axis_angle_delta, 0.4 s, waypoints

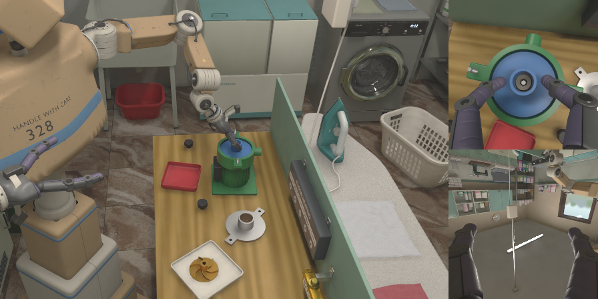R 363 -211 619, 23 97 -7, -97 24 4, 126, tips 0 -74 146, 0 74 147. L 389 508 191, 39 39 -83, 71 -71 0, 49, tips 0 33 146, 0 -32 147. Base. Camera 926 -703 1226, -34 70 -63, 88 47 5

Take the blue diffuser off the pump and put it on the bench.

right position: 0.0 0.0 0.0
left position: 0.0 0.0 -1.0; rotation: -0.39 -0.86 -0.33 0.3; gripper: 5.0; thumb: 0.0 0.0 0.0; index: 0.0 -0.1 0.0
base: 0.0 0.0 0.0
